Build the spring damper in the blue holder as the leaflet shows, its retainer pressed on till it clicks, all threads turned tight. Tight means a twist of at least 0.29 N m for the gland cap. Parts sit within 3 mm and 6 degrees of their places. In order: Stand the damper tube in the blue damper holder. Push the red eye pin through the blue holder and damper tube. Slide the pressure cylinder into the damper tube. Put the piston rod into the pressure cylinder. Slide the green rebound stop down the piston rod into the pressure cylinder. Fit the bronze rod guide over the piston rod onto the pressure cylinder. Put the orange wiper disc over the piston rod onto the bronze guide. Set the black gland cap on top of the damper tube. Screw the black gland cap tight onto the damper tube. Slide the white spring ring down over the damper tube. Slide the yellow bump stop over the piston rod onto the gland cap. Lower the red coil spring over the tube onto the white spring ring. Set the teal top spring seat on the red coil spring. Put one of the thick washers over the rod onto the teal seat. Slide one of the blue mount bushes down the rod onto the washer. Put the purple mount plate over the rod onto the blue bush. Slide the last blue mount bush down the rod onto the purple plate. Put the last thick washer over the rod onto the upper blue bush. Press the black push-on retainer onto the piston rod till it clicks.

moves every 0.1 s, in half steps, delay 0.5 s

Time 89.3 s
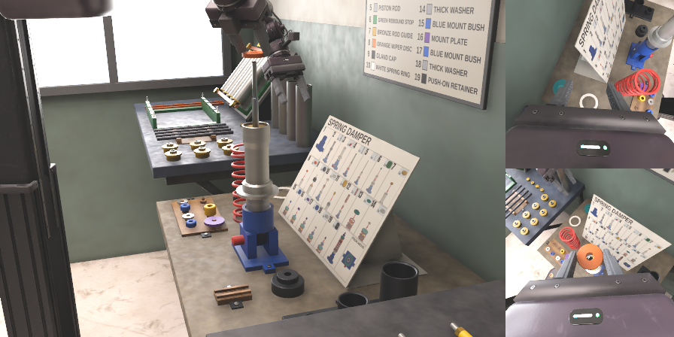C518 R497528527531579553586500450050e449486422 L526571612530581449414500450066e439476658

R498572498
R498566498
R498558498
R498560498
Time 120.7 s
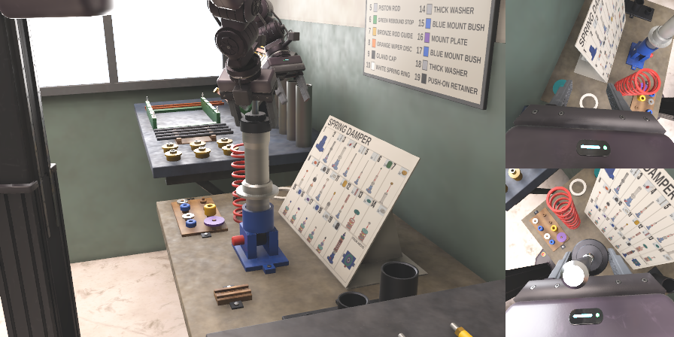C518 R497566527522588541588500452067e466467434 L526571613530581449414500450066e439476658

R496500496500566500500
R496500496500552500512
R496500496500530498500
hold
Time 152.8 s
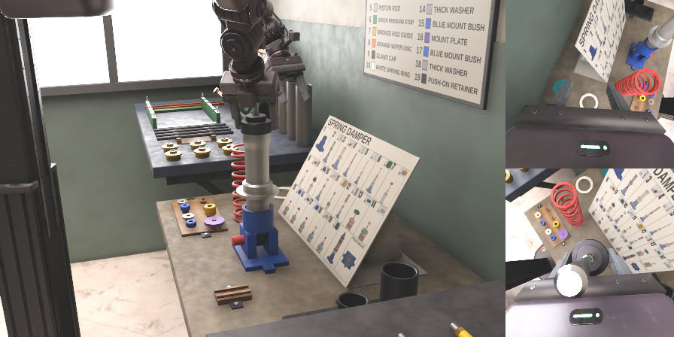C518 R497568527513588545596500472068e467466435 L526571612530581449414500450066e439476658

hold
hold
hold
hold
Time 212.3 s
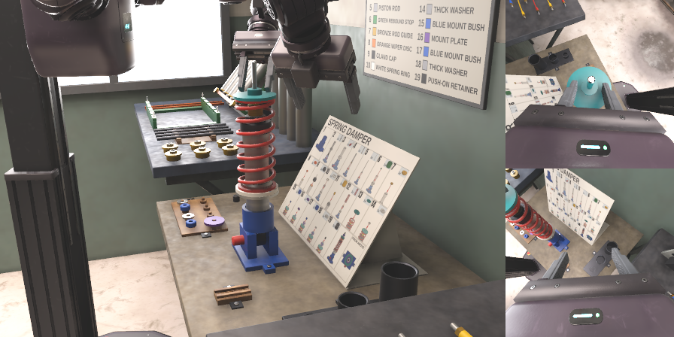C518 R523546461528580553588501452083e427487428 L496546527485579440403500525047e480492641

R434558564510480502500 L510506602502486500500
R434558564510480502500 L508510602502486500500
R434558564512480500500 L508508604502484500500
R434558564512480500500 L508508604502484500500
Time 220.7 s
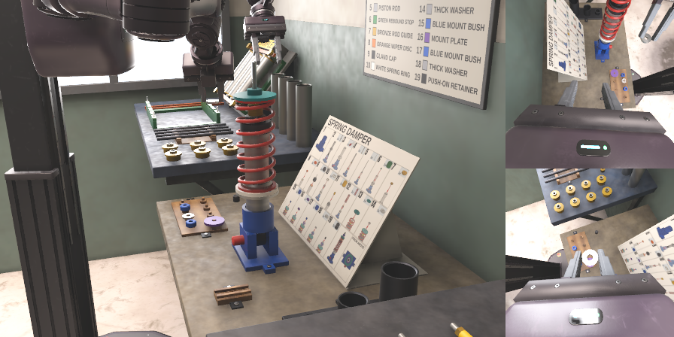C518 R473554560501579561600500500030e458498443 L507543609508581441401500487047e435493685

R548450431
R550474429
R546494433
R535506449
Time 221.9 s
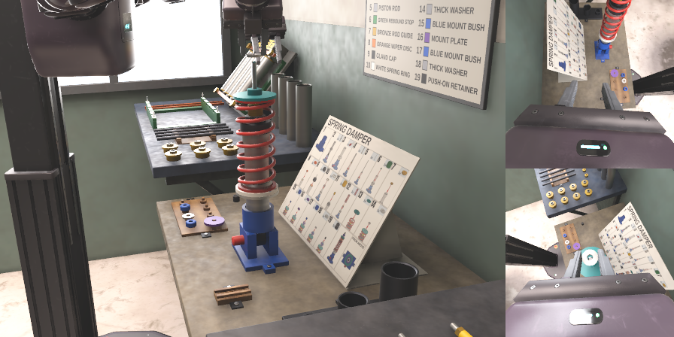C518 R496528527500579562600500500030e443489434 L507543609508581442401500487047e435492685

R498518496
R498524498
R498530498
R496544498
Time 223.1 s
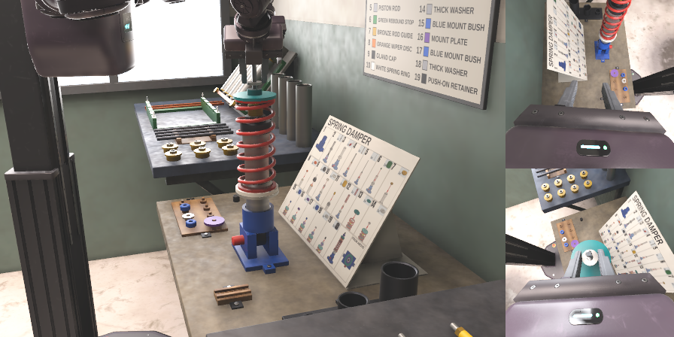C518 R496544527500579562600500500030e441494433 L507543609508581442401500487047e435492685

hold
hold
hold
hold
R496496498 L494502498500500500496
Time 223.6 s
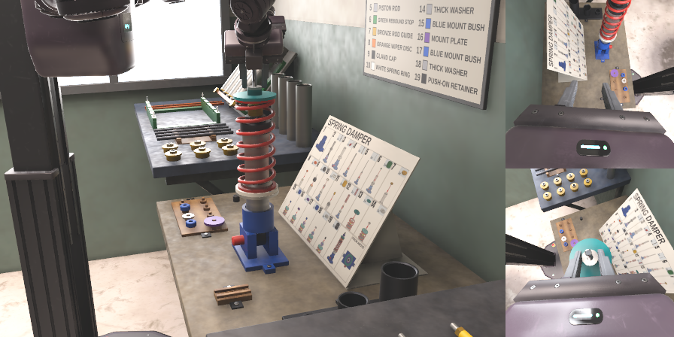C518 R496545527500579562600500500030e441494433 L507543609508581442401500487047e435492685

R496486484 L484516496
R499474466 L470532493502502500500
R501466444 L456548489
R508468428500502500500 L446560485502502500500
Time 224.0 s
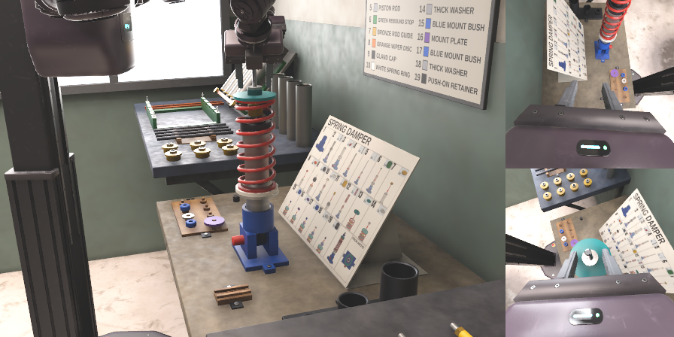C518 R496545527500579562600500500047e441494433 L507543609508581442401500487047e435492685

R524494427498506500500 L438566483502502500500
R542528431498510500500e494498498 L436572482502504500500
R552552437498512500500 L438574483504504500500
R555558441498512500500 L436574482504504502500
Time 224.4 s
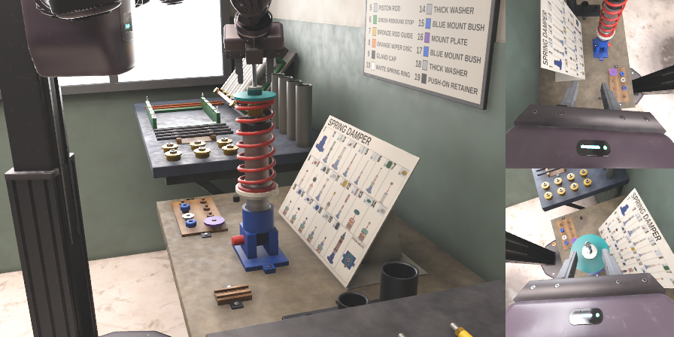C518 R497540520500579562600500500047e437493431 L501550607507581442401500488043e431493686

R553562443498512500500 L434574484
R553562445498514500500 L434574484502504500500
R551562445498514500500 L434572484
R551560445496512498500 L436572482502504500500
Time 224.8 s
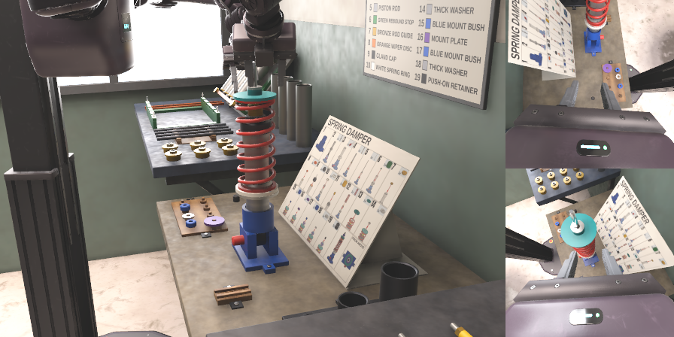C518 R505544504505579561600500493047e434493430 L487566603506583444400500491043e425496687

R547556449496512500500 L436574484504504500500
R545548455498512500500 L436574484
R533538465498508500500 L436574484502504498500
R523524477498506498500 L436576484504504498500e524524493
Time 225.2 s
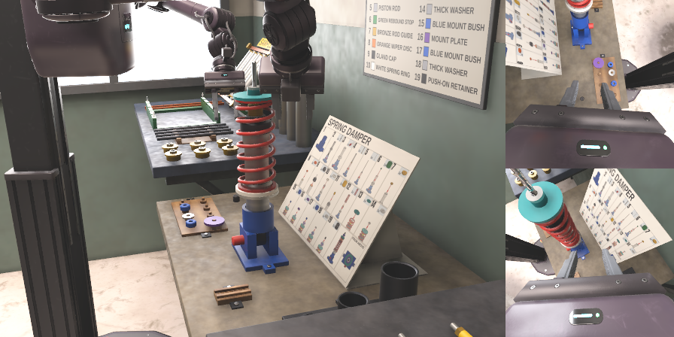C518 R517558492510580559599501483047e438495431 L473583600503584445400500493043e422498688

R508512488 L440578483504502500500
R500502498 L448578483502504500500
L456576485502504500500
L468572485502502500500
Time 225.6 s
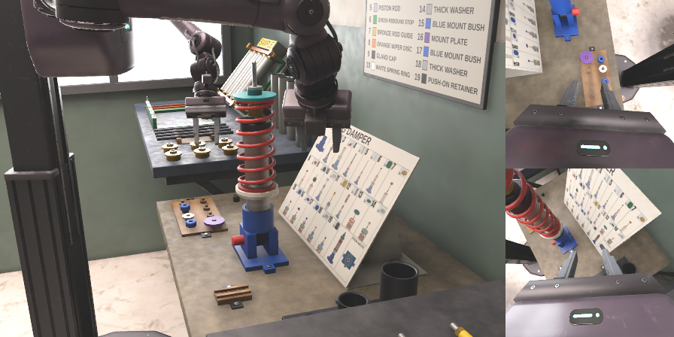C518 R527569481514581557597501476047e443498434 L460600596502585447400500496043e423503687

L480558488502502500500
L492540492
L498518496
L498504500
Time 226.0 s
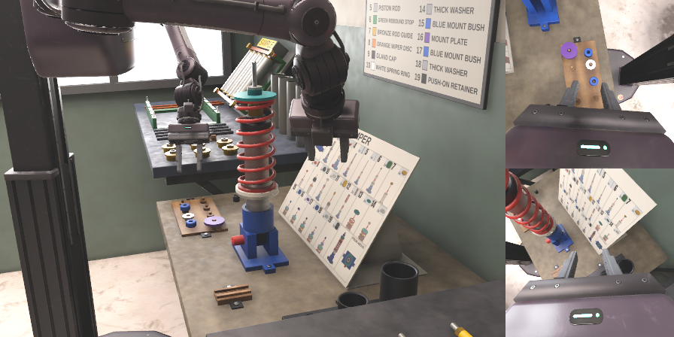C518 R529571480515581557597500474047e444499434 L448618592500586449400500499043e430511684

hold
hold
hold
hold
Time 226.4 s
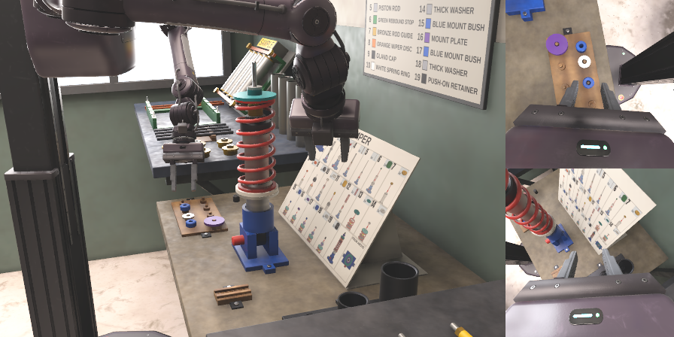C518 R529571480515581556597500474047e444499434 L446628590500587450400500500043e434517681

hold
R498498504 L500500504
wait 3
L500512496
L500524490
L500534488
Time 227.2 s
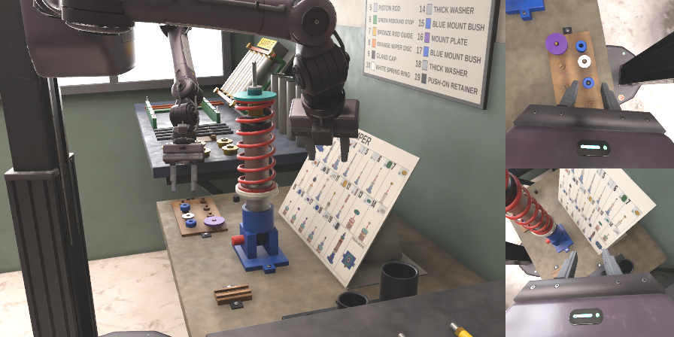C518 R529571480515581557597500474047e444499434 L446628590500587450400500500043e434517681

L500538488
L498532492
L498522496
L498512498
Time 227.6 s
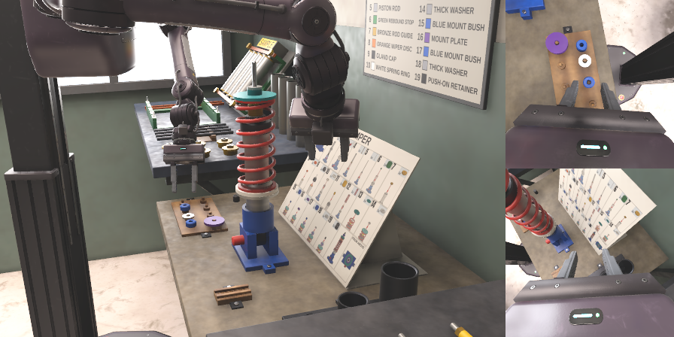C518 R529571480515581556597500474047e444499434 L446630589500587450400500500043e436520679

hold
hold
L498498502500500498472
hold
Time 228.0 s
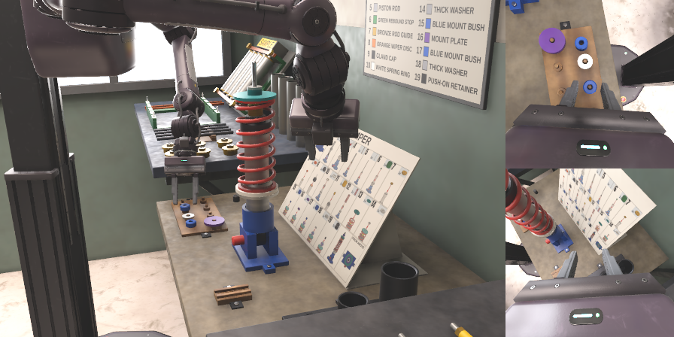C518 R529571480515581557597500474047e444499434 L447637587500587450400500500043e439525676

hold
hold
hold
hold
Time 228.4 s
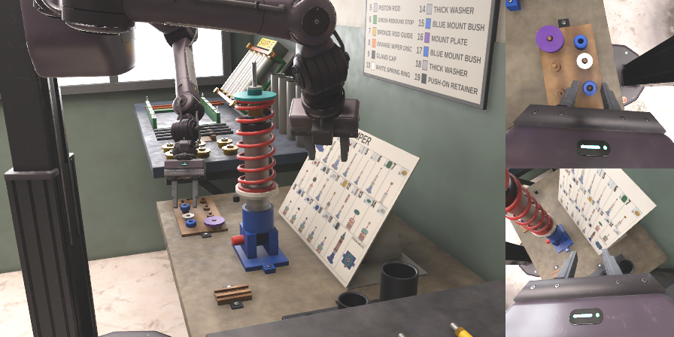C518 R529571480515581557597500474047e444499434 L447638586500587450400500500043e439525676

hold
hold
L498478502
L500454502
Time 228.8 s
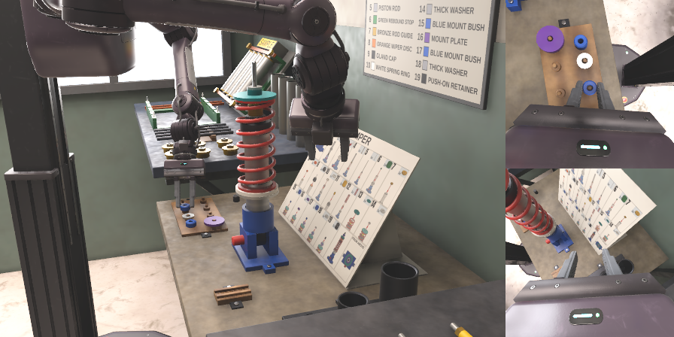C518 R529571480515581557597500474047e444499434 L447638587501587450400500500026e439525676

L508436500500498500500
L520426496
L540424495500496502500
L558422493500494502500
L566422494500496500500e518466502
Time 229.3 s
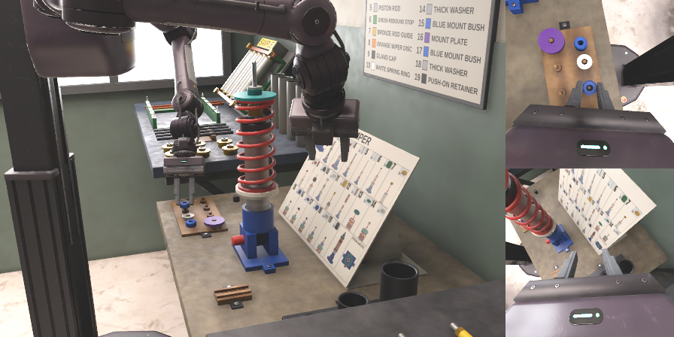C518 R529571480515581557597500474047e444499434 L447633587501587450400501500026e437522678

L566424494500496500500
L566424494500496500500
L564422492500496500500
L562420489500494500500
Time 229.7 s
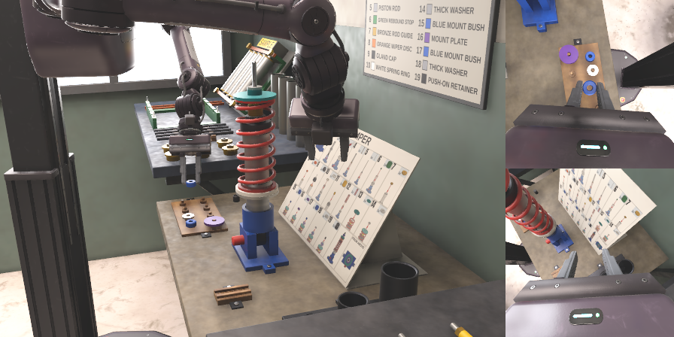C518 R529571480515581557597500474047e444499434 L455616586502587450400500496026e436514681

L560420485500494500500
L557418479500496500500
L553416475500496500500
L547414469500494500500e542470481
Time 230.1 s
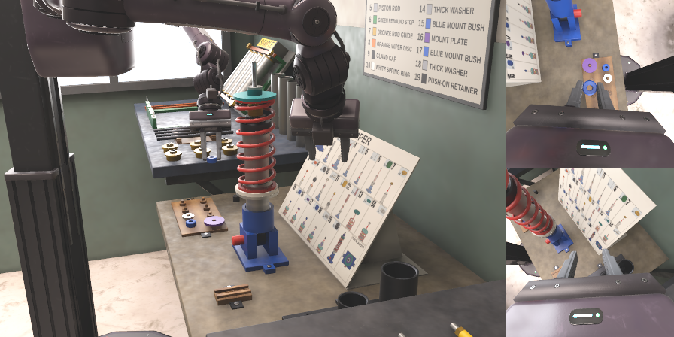C518 R529571480515581557597500474047e444499434 L471599584503587450400500493026e440508681

L539412465500494500500
L531412459500496500500
L525414453500496500500
L519414448500494500500
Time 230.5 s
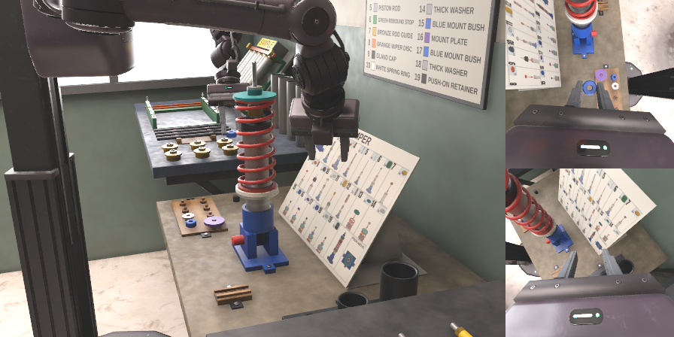C518 R529571480515581556597500474047e444499434 L484580580505587450401500489026e447503679

L513414444500494500500
L507416442500496498500
L505418440498496498500e543456449
L503418438498496500500
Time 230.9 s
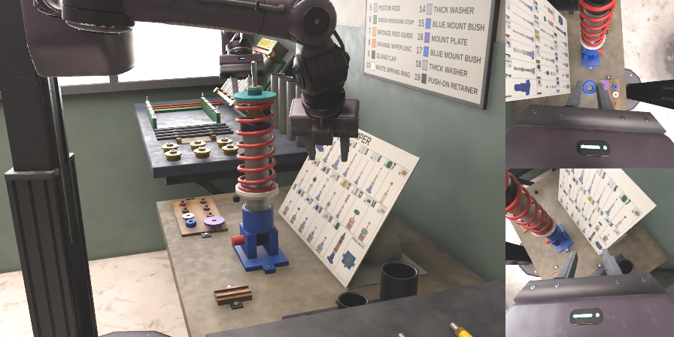C518 R529571480515581556597500474047e444498434 L492561570507587451401500485026e457496672

L502422434500496500500
L502434426500494500500
L504448418500494500500
L504472414498496500500
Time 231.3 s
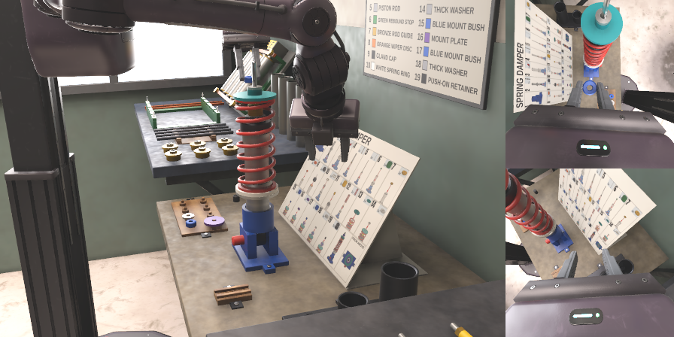C518 R529571480515581557597500474047e444498434 L494542557510587451402500481026e467488662

L504494418498496498500
L503504438500496498500
L501506460
L498504482498498500500
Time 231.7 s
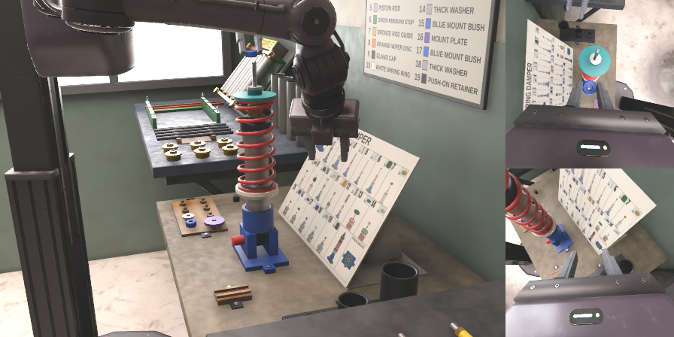C518 R529571480515581557597500474047e444498434 L495528540511587452403500477026e476478646

hold
hold
hold
hold
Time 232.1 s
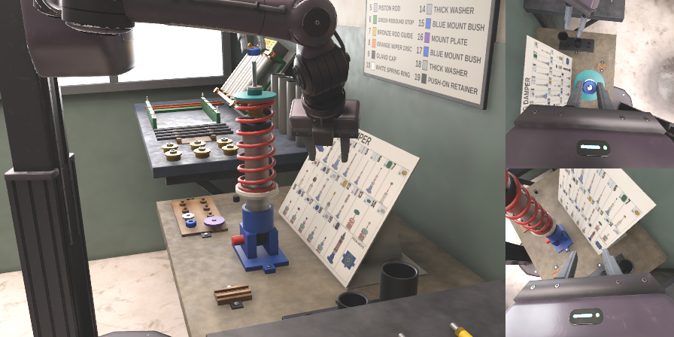C518 R529571480515581557597500474047e444498434 L496528525512587452403500475026e481476632

hold
hold
hold
L496498506
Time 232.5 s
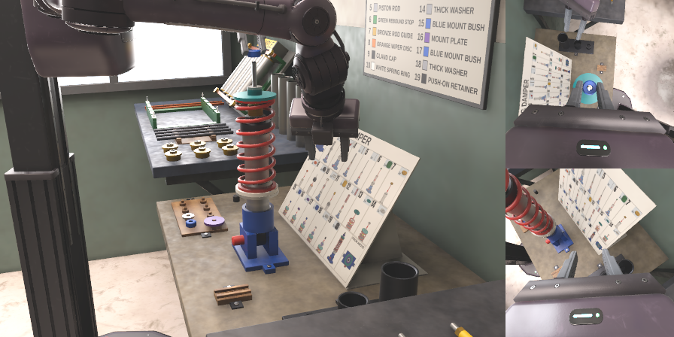C518 R529571480515581556597500474047e444498434 L496528525513587452403500474026e481477631

hold
hold
hold
L496508502
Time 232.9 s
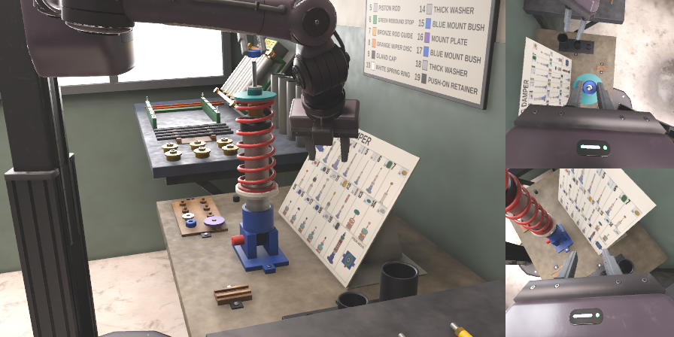C518 R529571480515581557597500474047e444498434 L496528524513587452403500474026e481477631

L496518504
L498524506
L498528504
L496538504
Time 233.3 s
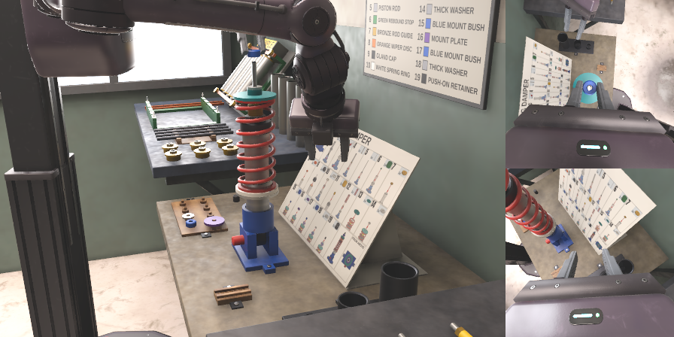C518 R529571480515581557597500474047e444498434 L496528525513587452403500474026e481477631

L496548502
R496498502 L496544502
L496532502
L496516504
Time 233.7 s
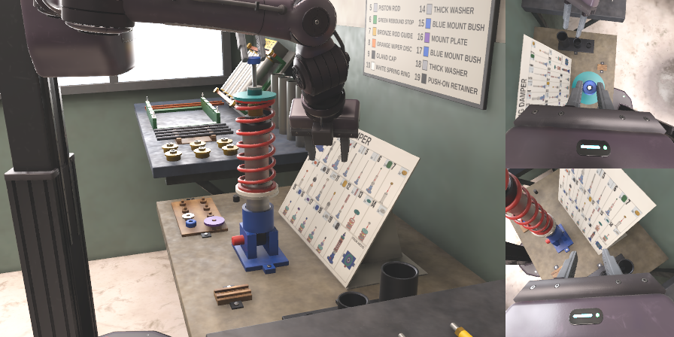C518 R529571480515581557597500474047e444498434 L496533525513587452403500474026e482479632

hold
hold
L498498504500500500517
hold
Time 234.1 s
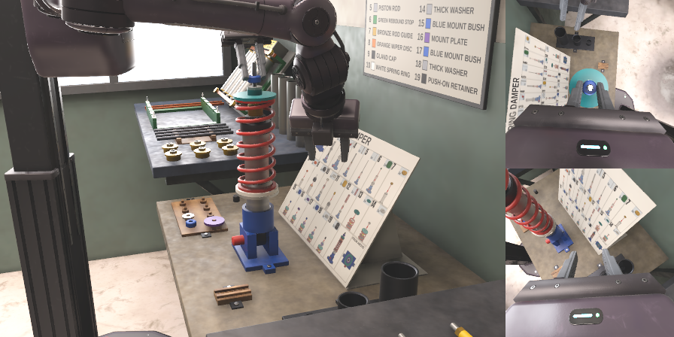C518 R529571480515581557597500474047e444498434 L496543525513587452403500474026e482484632

hold
hold
hold
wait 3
L494492510
